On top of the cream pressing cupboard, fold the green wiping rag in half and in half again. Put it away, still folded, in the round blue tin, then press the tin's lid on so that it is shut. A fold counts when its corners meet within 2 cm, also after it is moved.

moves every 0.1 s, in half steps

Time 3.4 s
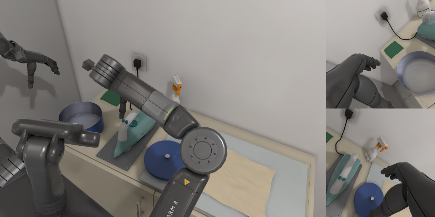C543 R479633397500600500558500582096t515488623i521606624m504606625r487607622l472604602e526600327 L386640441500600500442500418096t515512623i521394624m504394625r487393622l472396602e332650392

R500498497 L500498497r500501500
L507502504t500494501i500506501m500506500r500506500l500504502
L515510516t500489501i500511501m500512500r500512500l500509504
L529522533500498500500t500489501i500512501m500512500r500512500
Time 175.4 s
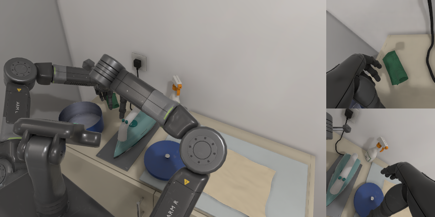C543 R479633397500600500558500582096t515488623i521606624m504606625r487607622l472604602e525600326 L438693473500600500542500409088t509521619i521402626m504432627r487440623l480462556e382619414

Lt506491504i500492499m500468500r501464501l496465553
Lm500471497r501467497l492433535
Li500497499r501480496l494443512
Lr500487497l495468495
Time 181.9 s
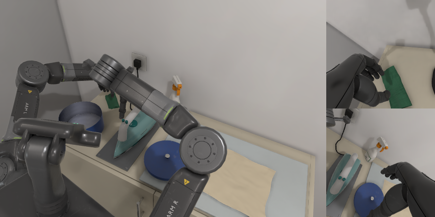C543 R479633397500600500558500582096t515488623i521606624m504606625r487607622l472604602e525600326 L439695490500600500541500409036t515479625i521428625m504428626r488427622l473425609e390624418

L518548510
L511538506
L506528500
L504526499500500500500
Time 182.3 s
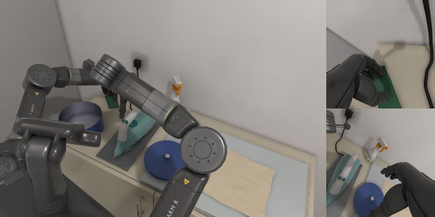C543 R479633397500600500558500582096t515488623i521606624m504606625r487607622l472604602e525600326 L442704492500600500539500408036t515479625i521428625m504428626r488427622l473425609e394628420

L501522499
L499522499
L499514499
hold
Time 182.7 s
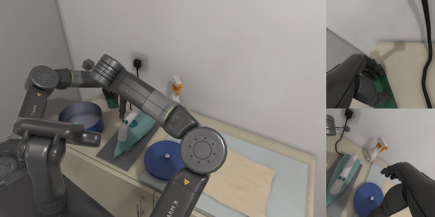C543 R479633397500600500558500582096t515488623i521606624m504606625r487607622l472604602e525600326 L442707492500600500539500408036t515479625i521428625m504428625r488427622l473425609e395630420

Lm500499500
Lt500500499
hold
Lt501494500i500505500m500505500r500505500l500504500
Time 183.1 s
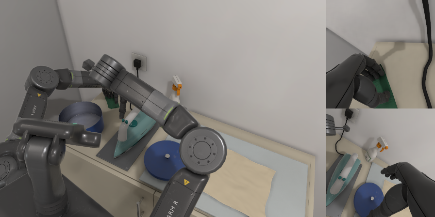C543 R479633397500600500558500582096t515488623i521606624m504606625r487607622l472604602e525600327 L442707492501600500539500408036t515479624i521428625m504429625r488428622l473425609e395630420

Lt501496500
Lt500496500r500505500l500504500
Lt500495500i500505500m500505500r500505500l500505500
L499506496i500505500r500505500l500505500
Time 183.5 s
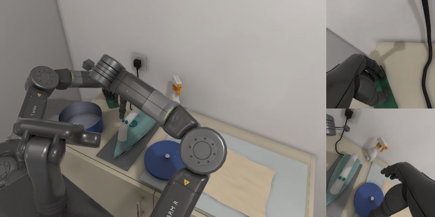C543 R479633397500600500558500582096t515488623i521606624m504606625r487607622l472604602e525600327 L442707492501600500539500408026t514476624i521434625m504435625r488434622l472431609e395630420

Li500505500m500505500r500505500l500505500
Lt501495500i500506500m500505500r500505500l500505500
Lt501495500i500505500m500504500r500505500l500506500
Lt501495500i500505500m500504500r500505500l500506500
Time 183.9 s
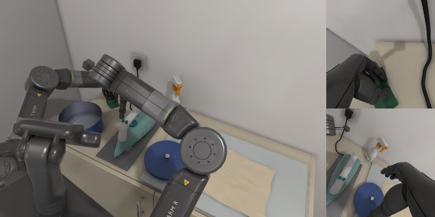C543 R479633397500600500558500582096t515488623i521606624m504606625r487607622l472604602e525600327 L442707492501600500539500408016t515472625i521440626m504440625r488441622l472438609e395630420

Lt500495500i500506500m500504501r500505500l500506500
Lt500494500i500506500m500504501r500505500l500506500
Lt500494500i500506500m500504500r500506500l500506500
L499506496t500494500i500506500m500505500r500506500l500506500
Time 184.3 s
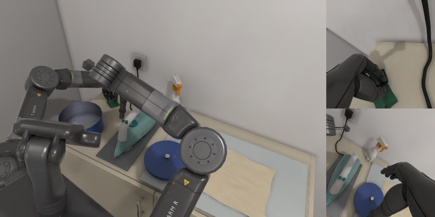C543 R479633397500600500558500582096t515488623i521606624m504606625r487607622l472604602e525600327 L442707492501600500539500408006t515467625i521446626m504445625r488447622l472445610e395630420

Lt500493500i500506499m500505500r500506500l500506500
Lt500493499i500506498m500505500r500505500l501505500
Lt500495499i500502500m500501500
Lt501489497i500505499m500503499
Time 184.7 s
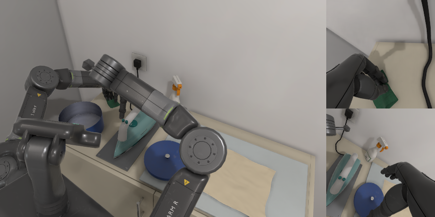C543 R479633397500600500558500582096t515488623i521606624m504606625r487607622l472604602e525600327 L442707492500600501539500408002t515466625i521450625m504447626r488453622l473451610e395630420

L499506496t501484495i499508497m500504498
Lt502481494i499509497m501505498
Li499509497m501506498
Lt502480494
hold
Lt501480493
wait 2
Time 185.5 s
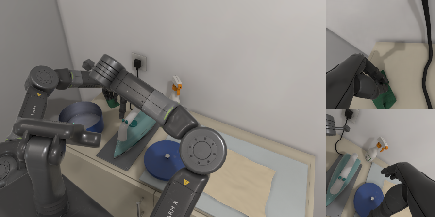C543 R479633397500600500558500582096t515488623i521606624m504606625r487607622l472604602e525600327 L442707492500600501539500408000t516465626i522452625m504448626r488453622l473451610e395630420

L499486499490500496500t501482494i498508497
L499474499480500491500t501483495
L497454503471500487500t501484495i498507497m500504498
L499442501463500485500t501485495
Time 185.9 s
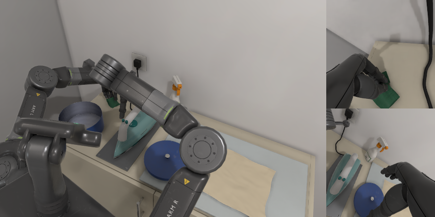C543 R479633397500600500558500582096t515488623i521606624m504606625r487607622l472604602e525600326 L442703492505599490539489409000t515464625i522451625m504450625r488453622l473451610e394630420

L500440492461500482500
L500454477461502482500
L501470460459502484500t501486495
L498482449461500485500t501486496
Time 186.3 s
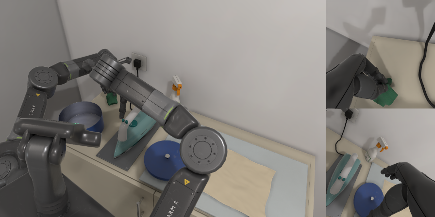C543 R479633397500600500558500582096t515488623i521606624m504606625r487607622l472604602e525600326 L442694488515592465536462415000t515464625i521451625m504450625r488453622l473451610e395631421

L498488441461500485500
L497490439462500484500
L498492446466500485500
L499494456473500490500
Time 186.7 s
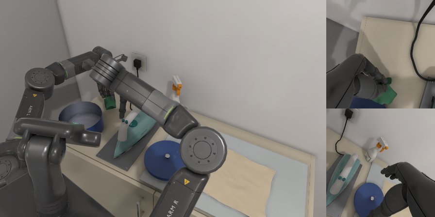C543 R479633397500600500558500582096t515488623i521606624m504606625r487607622l472604602e525600326 L442692477524579444531439427000t514464625i521451625m504450625r488453622l473451610e391633421

L500496475483500494500i499507498
hold
hold
hold
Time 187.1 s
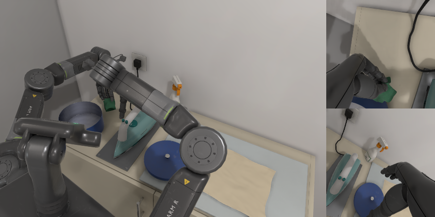C543 R479633397500600500558500582096t515488623i521606624m504606625r487607622l472604602e525600326 L442692474526574438529432432000t515463625i521449626m504450625r488453622l473451610e391634421

hold
hold
L500500497
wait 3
L497510500496500499500
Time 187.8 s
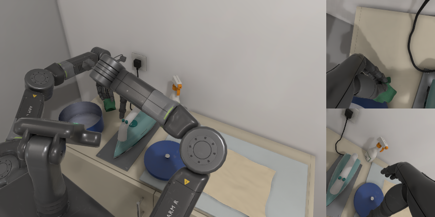C543 R479633397500600500558500582096t515488623i521606624m504606625r487607622l472604602e525600326 L442692474526574438529433432000t515463625i521449626m504450625r488453622l473451610e391634421

L496522504493500496500
L494532508490500496500
L494530514493500496500
L493528518
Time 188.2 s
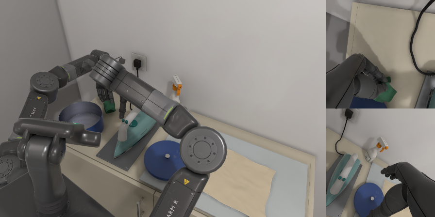C543 R479633397500600500558500582096t515488623i521606624m504606625r487607622l472604602e525600326 L441697475528570434527428436000t515463625i521449626m504450625r488453622l473451610e394639422

L490524521501500501500
L490520521508500503500
L490518521514500506500
L490516518520500509500e493492498
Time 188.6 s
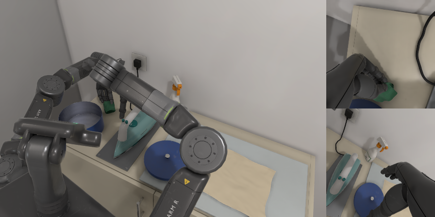C543 R479633397500600500558500582096t515488623i521606624m504606625r487607622l472604602e525600326 L439702480527573437528431433000t515463625i521449626m504450625r488453622l473451610e397642423

L493512515522500509500e489480497
L496510510525500509500e477476497
L497508506525500509500
L497506503525500512500
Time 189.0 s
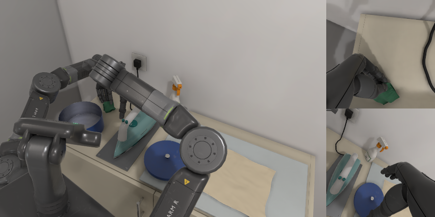C543 R479633397500600500558500582096t515488623i521606624m504606625r487607622l472604602e525600326 L438705483523581447531442425000t515463625i521449626m504450625r488453622l473451610e393638422

L499500501524498510500
L500498500524500510500
L500498497521500507500
L500498497514500506500
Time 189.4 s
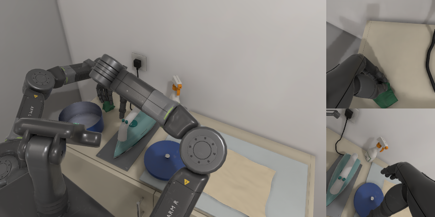C543 R479633397500600500558500582096t515488623i521606624m504606625r487607622l472604602e525600326 L437706485516591461535458416000t515463625i521449626m504450625r488453622l473451610e390634421

hold
L500498497
hold
hold
